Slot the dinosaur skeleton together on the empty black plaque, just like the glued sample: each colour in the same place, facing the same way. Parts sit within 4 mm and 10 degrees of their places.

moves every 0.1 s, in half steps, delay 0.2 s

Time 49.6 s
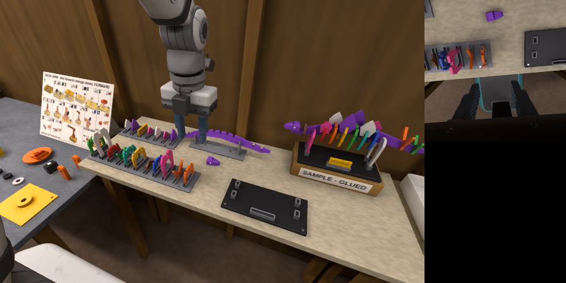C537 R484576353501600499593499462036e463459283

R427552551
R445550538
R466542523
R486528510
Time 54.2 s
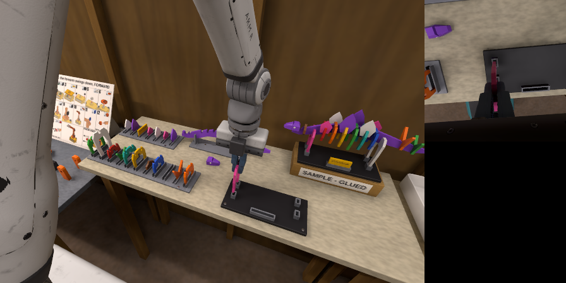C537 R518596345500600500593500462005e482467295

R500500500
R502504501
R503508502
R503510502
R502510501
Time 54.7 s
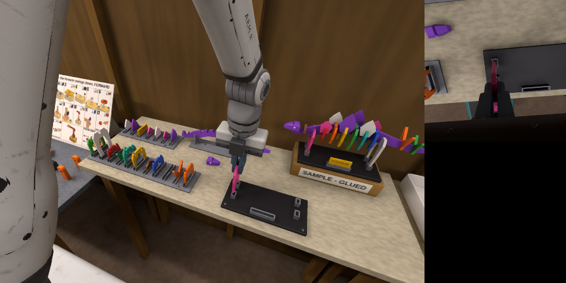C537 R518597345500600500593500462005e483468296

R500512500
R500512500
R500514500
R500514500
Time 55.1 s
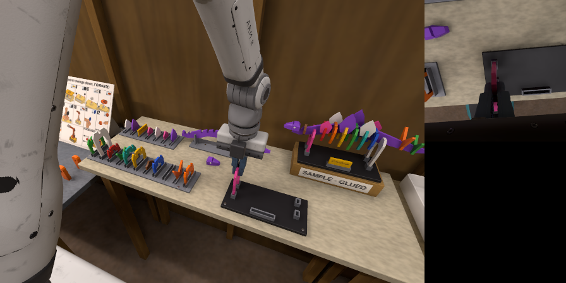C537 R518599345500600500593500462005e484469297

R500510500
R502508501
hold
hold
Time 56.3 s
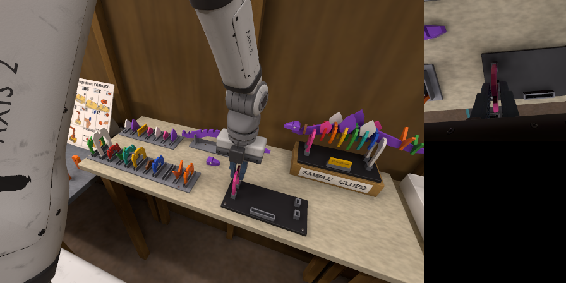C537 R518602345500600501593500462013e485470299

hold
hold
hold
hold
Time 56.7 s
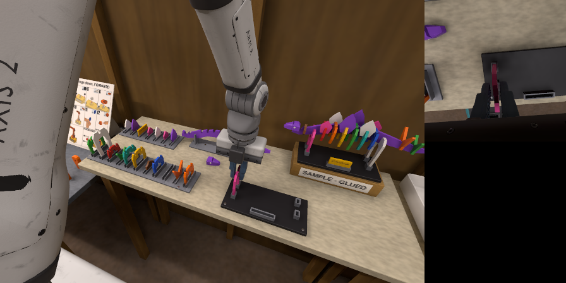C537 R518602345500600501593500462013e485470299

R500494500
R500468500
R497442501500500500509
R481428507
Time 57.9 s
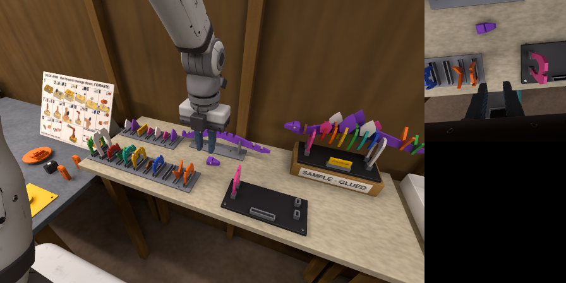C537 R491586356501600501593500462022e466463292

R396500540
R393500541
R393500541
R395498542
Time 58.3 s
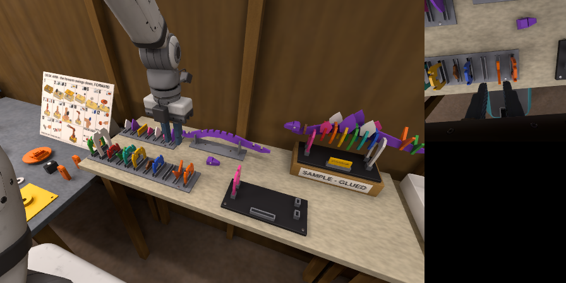C537 R468585364501600501593500462022e458464297

R396500540
R395500542
R395500542
R393498541
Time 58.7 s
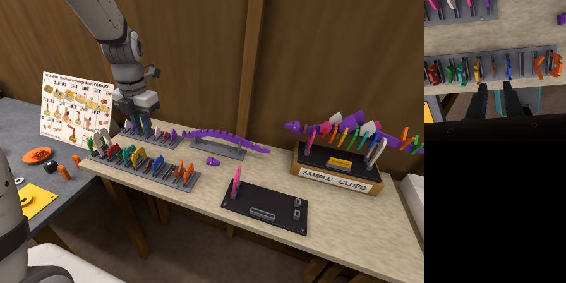C537 R446585373500600501593500462022e450467303

R394500539
R397502539
R404504538
R427514529
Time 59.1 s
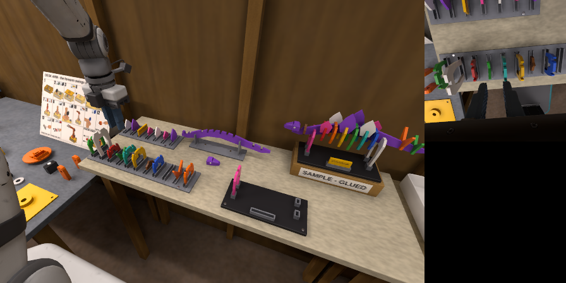C537 R426585380500600500593500462022e442470308

R452522519
R477520509
R493512503
hold
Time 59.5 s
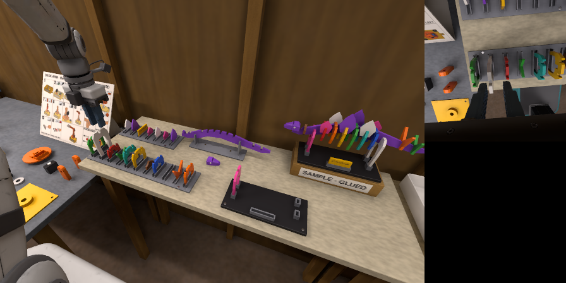C537 R409588387500600500593500462022e434476315

hold
hold
R498518499
R497536498
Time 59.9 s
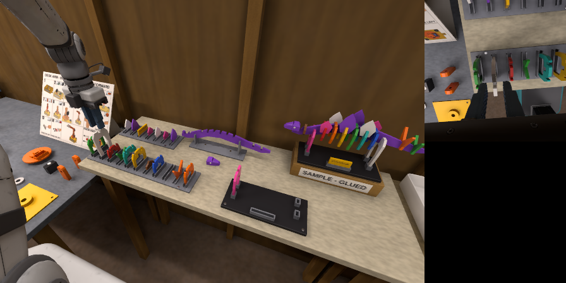C537 R409589387499600501593501462022e434476315

R497546498
R498542499
R501526498
hold
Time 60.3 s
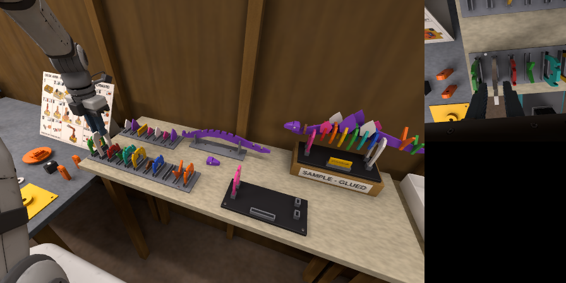C537 R408598387499600501593501462022e432480319

R500500500
R500498500500500500478
hold
hold
hold
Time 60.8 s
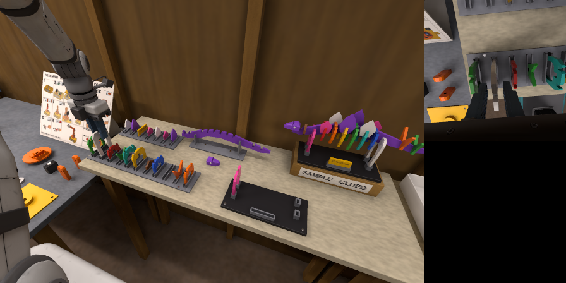C537 R408599387500600501593501462022e432480319

hold
hold
hold
hold
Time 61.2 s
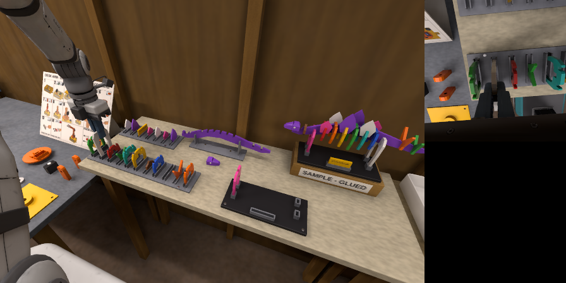C537 R408599387500600501593501462006e432480319

R500476500
R500450500
R504424498
R510414495
R532422487
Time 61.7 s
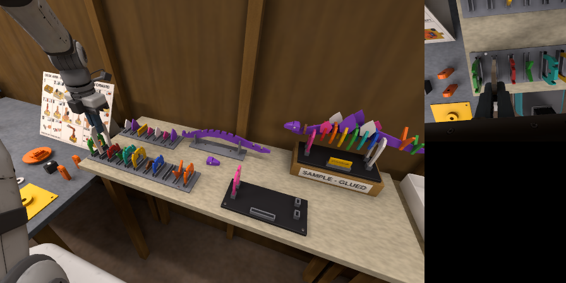C537 R408589387499600501593501462005e434476315

R555442478
R580468468
R596486462
R604492460
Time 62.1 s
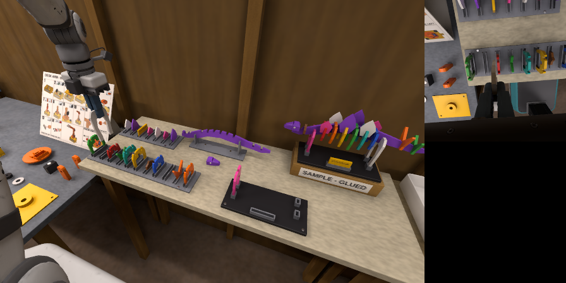C537 R419577382499600501593501462005e441469305

R605494458
R605494458
R605494458
R604494460
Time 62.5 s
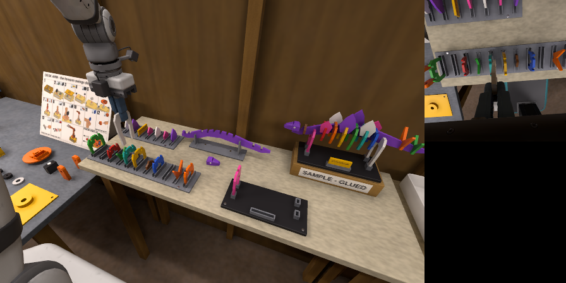C537 R442575374499600501593501462005e450464297

R604494460
R604494460
R604494460
R604494460
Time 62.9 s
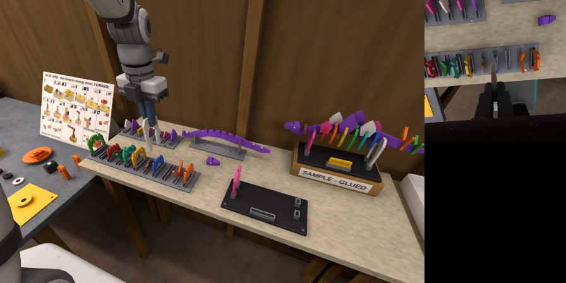C537 R464574365499600501593501462005e457461289

R605494458
R605494458
R606494461
R606494461
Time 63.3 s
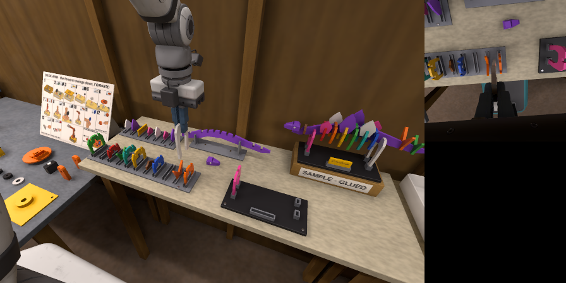C537 R487573356499600501593501462005e463459284

R606494461
R606494461
R606494461
R607494459
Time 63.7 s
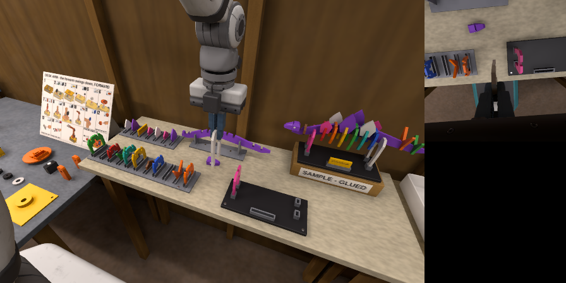C537 R509571347500600501593501462005e470460282

R607494459
R606494461
R606496461
R606496461
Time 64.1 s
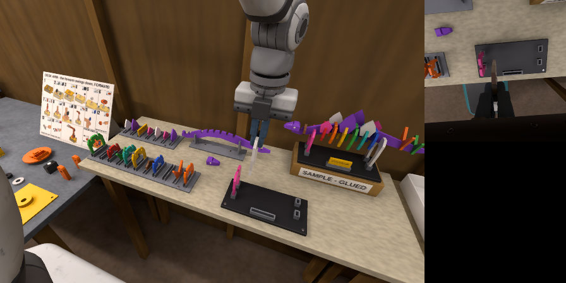C537 R532570339500600501593500462005e478461281

R602500463
R583520470
R562544478
R534568488
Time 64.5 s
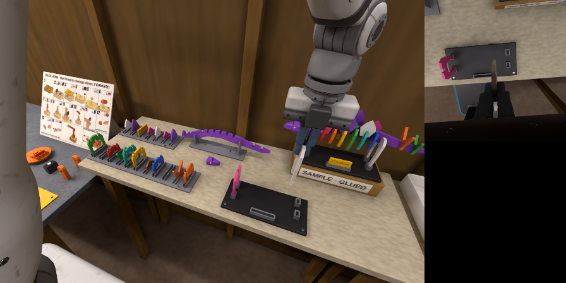C537 R552571331500600501593500462005e489465282

R514582497
R502578501
R500562500
R500536500
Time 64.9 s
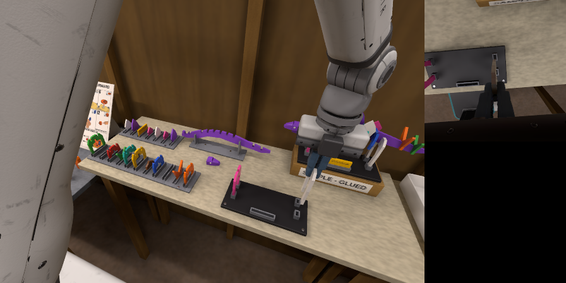C537 R557587329500600500593500462005e497470287

R500516500
hold
hold
hold
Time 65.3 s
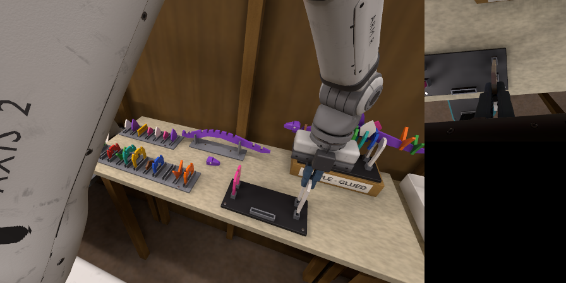C537 R557592329501600500593500462005e500472288

hold
R500500500
R502504501
R502508501
R502510501
R500510500
R500510500
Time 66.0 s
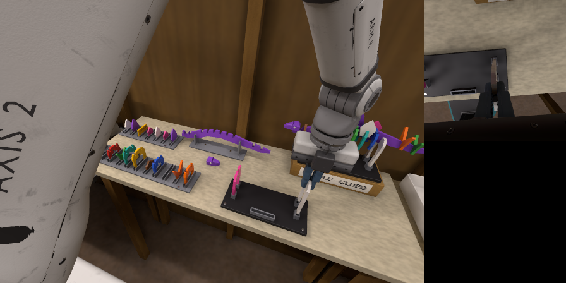C537 R557594330501600500593500462005e501473289

R500512500
R500512500
R500512500
R500510500
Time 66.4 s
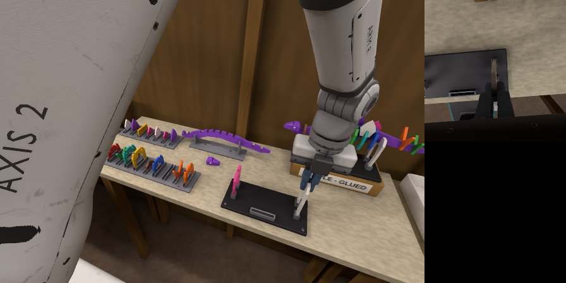C537 R557596329500600500593500462005e502474290

R502510501
hold
R501502503500500500500
hold
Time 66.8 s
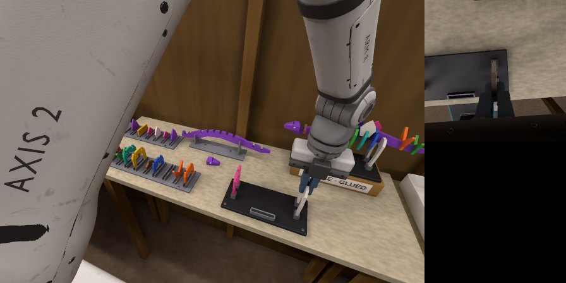C537 R557598329500600500593500462005e503474290

hold
R500500500
hold
hold
hold
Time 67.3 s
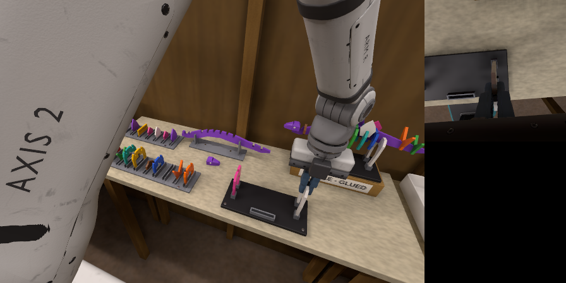C537 R557598329500600500593500462005e502474290

R500500500500500500514
R500500500500500500508
hold
hold
hold
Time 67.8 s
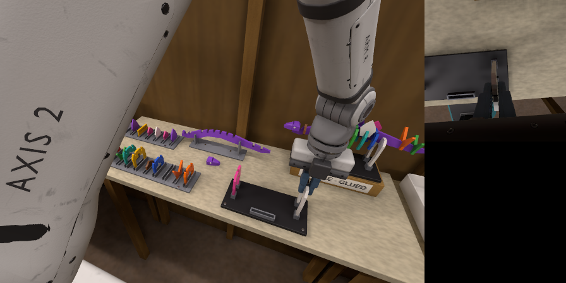C537 R557598329500600500593500462016e502474290

hold
hold
hold
R500472500
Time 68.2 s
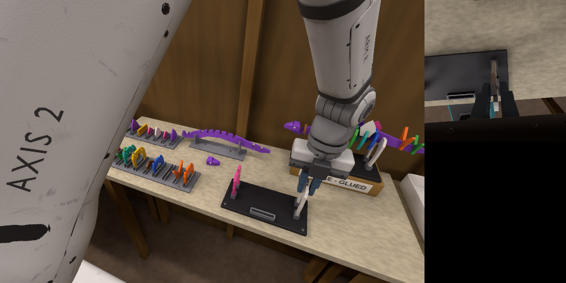C537 R557598329500600500593500462013e503474290

R499442502500500500509
R490424505
R480426513
R460450529
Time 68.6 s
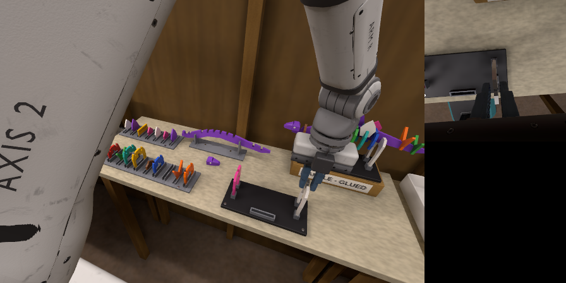C537 R557590330501600500593500462016e498471287

R439478544
R422500555
R413510561
R411514562
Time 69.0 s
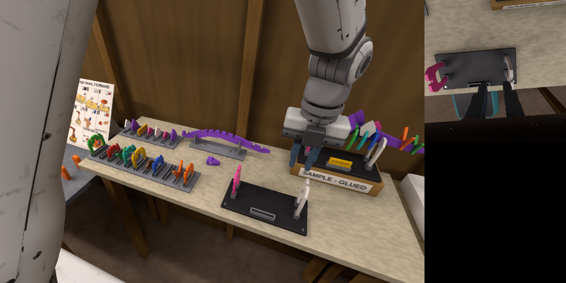C537 R549581335501600500593499462022e491467287

R412516563
R412516563
R412516563
R412516563
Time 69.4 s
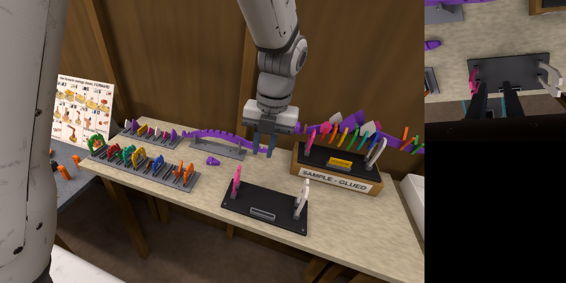C537 R528584350501600500593499462022e482467294

R412516563
R411514564
R411514564
R412516563
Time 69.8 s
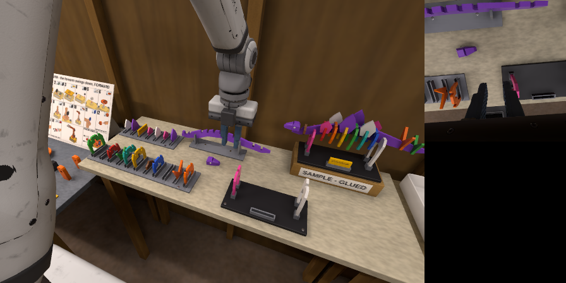C537 R509588364500600500593500462022e476469302

R412516563
R412516563
R411514564
R412514563
